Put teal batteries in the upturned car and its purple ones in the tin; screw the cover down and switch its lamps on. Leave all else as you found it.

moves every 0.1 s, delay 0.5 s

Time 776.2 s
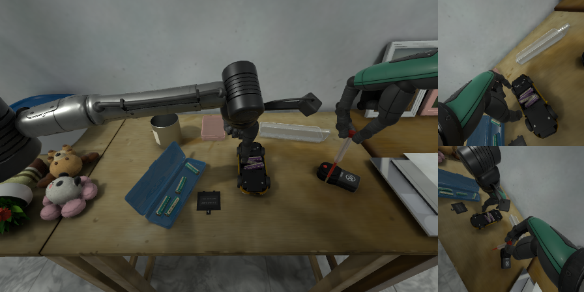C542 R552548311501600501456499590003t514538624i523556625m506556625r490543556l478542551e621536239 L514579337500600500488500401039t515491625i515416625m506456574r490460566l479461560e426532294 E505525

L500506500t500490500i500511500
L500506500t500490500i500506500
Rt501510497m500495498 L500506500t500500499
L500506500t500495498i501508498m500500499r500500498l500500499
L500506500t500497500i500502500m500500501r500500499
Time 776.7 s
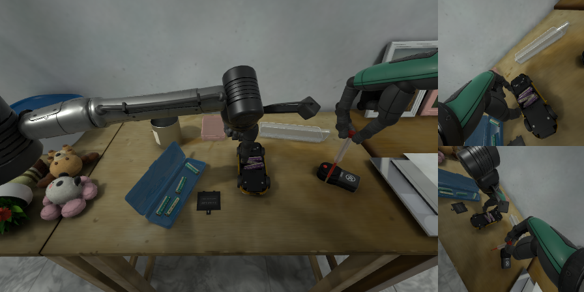C542 R552548311501600501455499590003t514538624i523556625m506556625r490543556l478542551e621536239 L514581337500600500488500401027t515483625i515426626m506456574r490460566l479461560e426533294 E505525

L500506500t500498500i500502500m500500501
Lt500495499i500504499m500500498r500500499l501500499
Lt499499500i499499500m499500500r500500501l501500501
Lm500500501l500500501
Lt500501501
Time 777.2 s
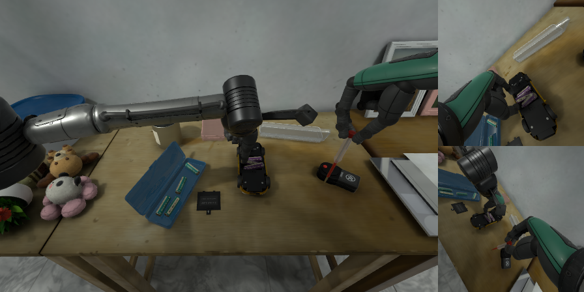C542 R552548311501600501455499590003t514538624i523555625m506556625r490543556l478542551e621536239 L514584337500600500488500401011t515474624i516438625m506456573r490460565l478461559e426535294 E505525

hold
hold
hold
R507499498 L501505500
R514498496 L501509501
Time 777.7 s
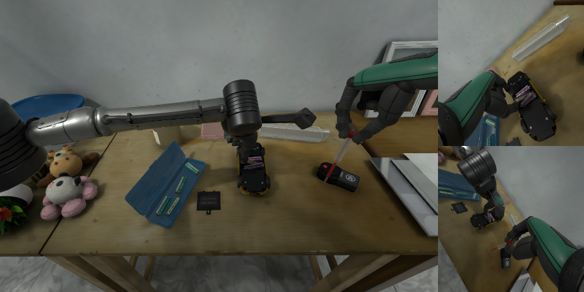C542 R552548311501600501455499590003t514538624i523555625m506556625r490543556l478542551e621536239 L514585337500600500488500401010t515471624i515436625m506457574r490460566l479461560e426535294 E505525

R518497495 L501511500500500501500
R518497495 L500508500
R518497496 L500505500
R517498496 L499502500
R511498497
Rt501511497i499494498
hold
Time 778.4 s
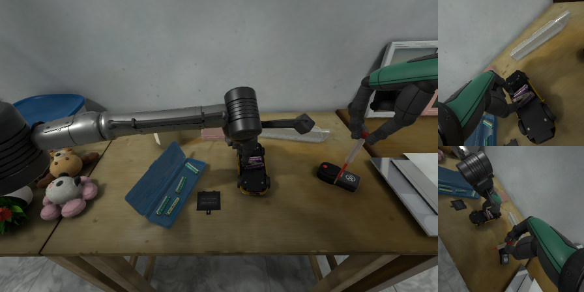C542 R558547310501600502455499590003t514538624i523555625m506556625r490543556l478542551e623535234 L515589337500600500488500401010t515471624i515436625m506456575r490460566l478461560e427537294 E505525

hold
L500500500
hold
hold
L500501500
hold
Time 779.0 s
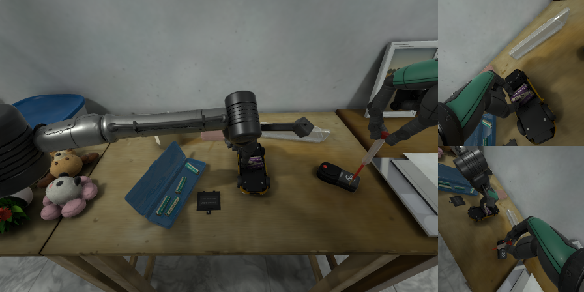C542 R563546308501600501455499590003t514538625i524556625m506556625r490543556l478542551e624534228 L514590337499600500488500401010t515471624i515436625m506456575r490460566l478461560e427537294 E505525

L500501499
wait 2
L500500500
hold
L500500500
L500501500i500499500
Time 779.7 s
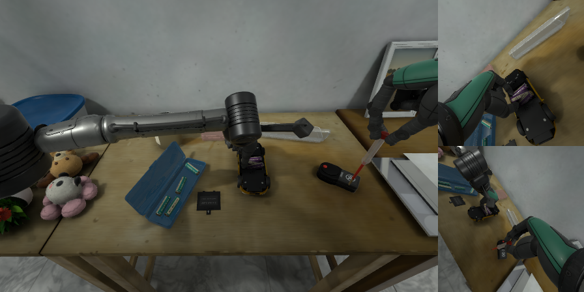C542 R563546308501600501455499590003t515538625i524556625m506556625r490543556l478542551e624534228 L515590337499600500488500401010t515471624i515436625m506456575r490460566l478461560e427538294 E505525

hold
hold
hold
hold
Lt500495499i500503499m500500499r500500499l501500499
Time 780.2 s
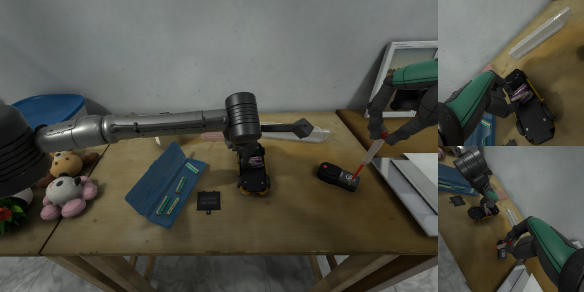C542 R563546308501600501455499590003t515538625i524556625m506556625r490543556l478542551e624534228 L515590337499600500488500401010t515471624i515436625m506456575r490460566l478461560e427538294 E505525

Lt501492498i501507498m500500497r500500497l501500497
hold
Lm500500497r500500497l500500497
Lm500500497r500500497l500500498
Lm500500497r500500497l500500498
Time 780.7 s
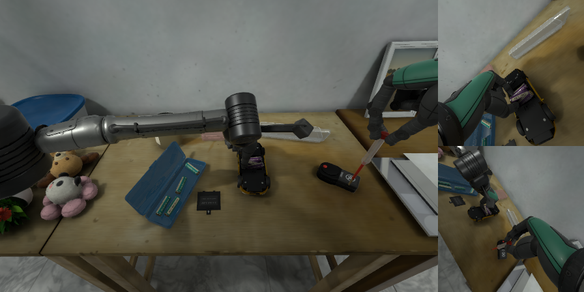C542 R563546308501600501455499590003t515538625i524556625m506556625r490543556l478542551e624534228 L515590337499600500488500401010t515471625i515435625m506456575r490460566l478461560e427538294 E505525

Lm500500497r500500497l501499498
Lm500500497l501499498
Lm500500497r500499498l500499498
Lm500500497
Lm500499498l500499499
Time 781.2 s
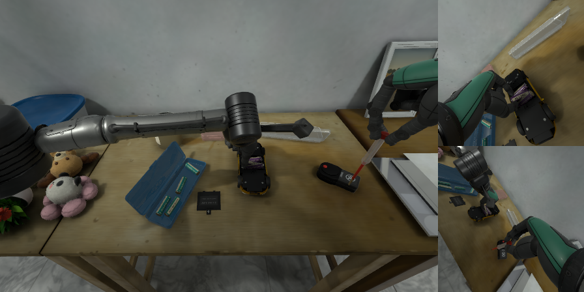C542 R563546308501600501455499590003t515538625i524556625m506556625r490543556l478542551e624534228 L515590337499600500488500401007t515469624i515438625m507456570r490460562l479461556e427538294 E505525

Lr499499499
hold
Lr500499499
hold
hold
hold
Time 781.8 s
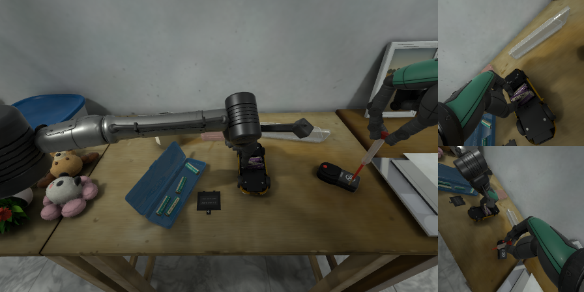C542 R563546308501600501455499590003t515538625i524556625m506556625r490543556l478542551e624534228 L515590337499600500488500401008t515469624i515438625m507455565r490459558l479459552e427538294 E505525

hold
Rt502511496
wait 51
Rt501510497m499495497
hold
hold
hold
hold
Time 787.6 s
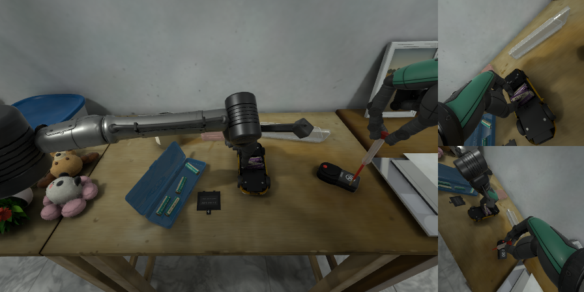C542 R563546308501600501455499590003t515538624i524556626m506556625r490543556l478542551e624534228 L515590337499600500488500401008t515469624i515438625m507455565r490458557l479459552e427538294 E505525

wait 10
Rt500511496m501496498
hold
hold
hold
hold
hold
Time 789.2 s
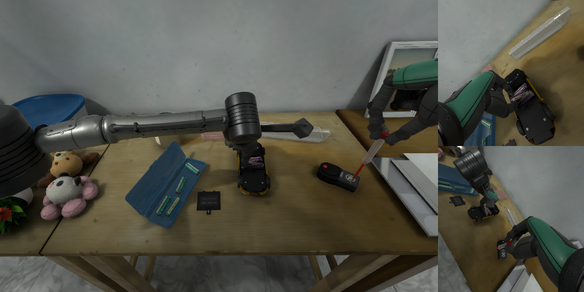C542 R563546308501600501455499590003t515538625i524556626m505556625r490543556l478542551e624534228 L515590337499600500488500401008t515469624i515438625m507455565r490458557l479459552e427538294 E505525

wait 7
L500500500
L500499500
Lt501494499
hold
hold
hold
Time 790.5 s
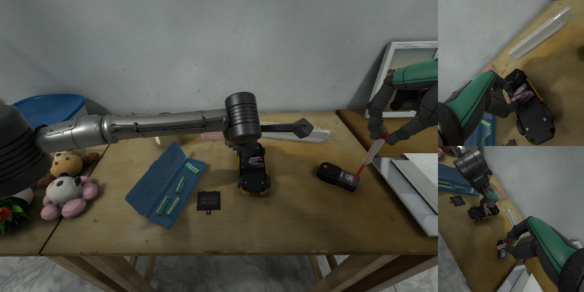C542 R563546308501600501455499590003t514538624i524556626m507557625r490543556l478542551e624534228 L515590337499600500488500401008t515469624i515438625m507455565r490458557l479459552e427538294 E505525

Li500503500
hold
Rt501510497i499493497 Lt500496499i500504499
hold
Lt501495499
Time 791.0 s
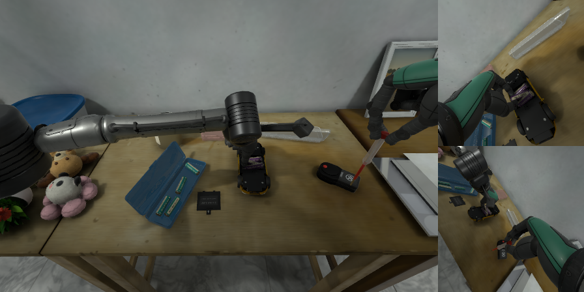C542 R563546308501600501455499590003t514538624i524556626m507557625r490543556l478542551e624534228 L515590337499600500488500401003t515466624i516440624m507455565r490458557l479459552e427538294 E505525

hold
hold
hold
L500499500i501504499
L500497500
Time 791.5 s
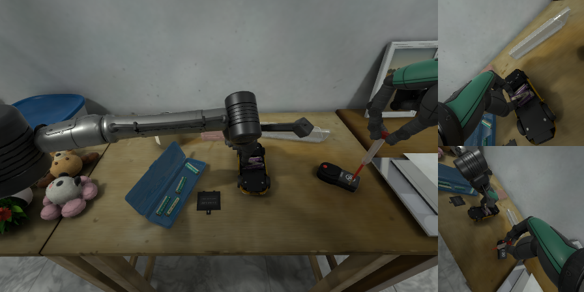C542 R563546308501600501455499590003t514538624i524555625m507556625r490543556l478542551e624534228 L515590337499600500488500401003t515466624i516440624m507455565r490458557l479459552e427538294 E505525

L499496500
L499496500t500498500i500502500
Rt502511497i498494498m499495498 L499497500t500499500m500501502r500500501l500501501
Lr500500502l500501502
Lt500497499i500503499m500501502
Lr500500502
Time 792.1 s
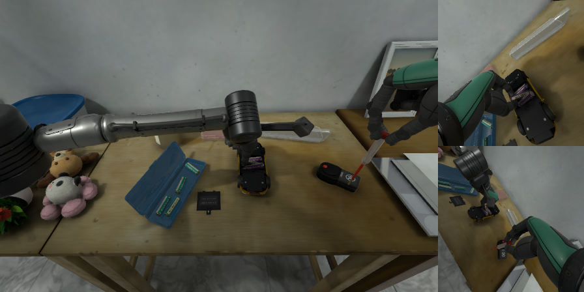C542 R563546308501600501455499590003t514538624i524555625m507556625r490543556l478542551e624534228 L515589337499600500488500401002t515465624i516440624m507455565r490458557l479459552e427538294 E505525

Lm500500501
hold
hold
hold
hold
L500499499
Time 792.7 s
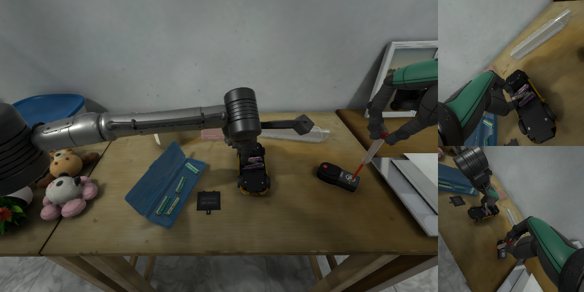C542 R563546308501600501455499590003t515538625i524555625m506556625r490543556l478542551e624534228 L514589337499600500488500401002t515465624i516440625m507457567r490458560l478460554e427537294 E505525

hold
hold
L500499500
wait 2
L498496500
L496493500
L494490500
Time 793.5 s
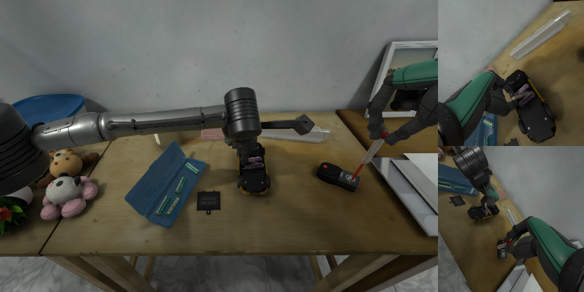C542 R563546308501600501455499590003t515538625i524555625m506556625r490543556l478542551e624534228 L514588337499600500488500401002t515465624i516440625m507456567r490458560l478460554e427537294 E505525

L495487500e495492499
L496482500e496489499
L497478500i500503500e497488499
L498476499t500498500i500502500
L498478499t500502501i500498501m499500507r500502506l501501505
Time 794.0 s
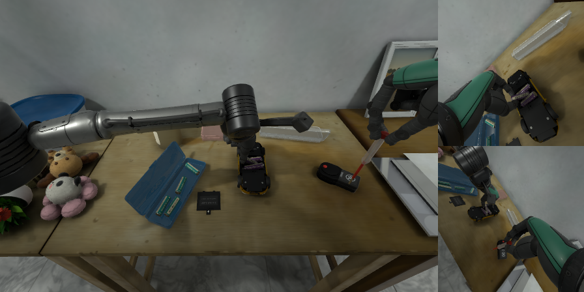C542 R563546308501600501455499590003t515538625i524555625m506556625r490543556l478542551e624534228 L513587337499600500488500401002t515465624i516440625m507456567r490458560l478460554e426537294 E505525

L499486499t500499501i500502501
Lt500498501i500502501l500501504
Lt500496500i500504500
Lt499500500
Ri498492497m500496498 L500501500t500508500i499492500
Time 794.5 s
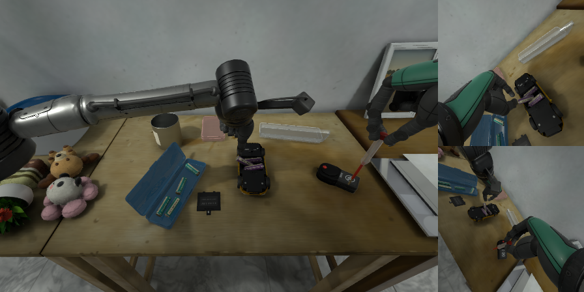C542 R563547308501600501455499590003t515538625i524555625m506556625r490543556l478542551e624534228 L512577338499600500488500401000t515462623i516443624m507456568r490458561l478460555e424532294 E505525

L500504500t500511500i499489500
L500506500
L501506500
L501506500
L501506499
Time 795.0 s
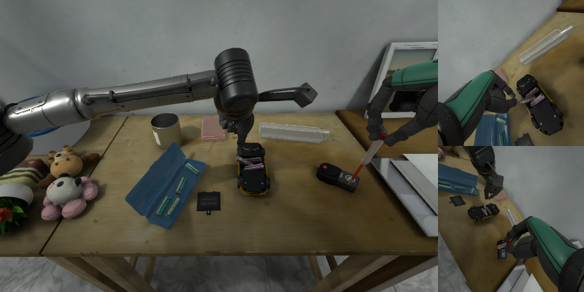C542 R563547308501600501455499590003t515538625i524555625m506556625r490543556l478542551e624534228 L511575337499600500488500401000t515462624i516445625m506456574r490460566l479461560e424531294 E505525

L500506499
L500506500
L500506500
L501506500
L501506500
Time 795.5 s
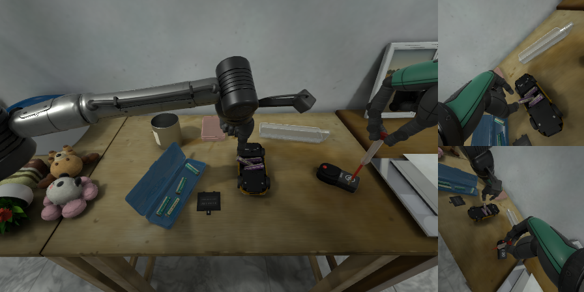C542 R563547308501600501455499590003t515538625i524555625m506556625r490543556l478542551e624534228 L512578338499600500488500401011t515471624i515435625m506456574r490460566l479461560e425532294 E505525

L501506500500500499500
L501506500
L500506500
L500505500
hold
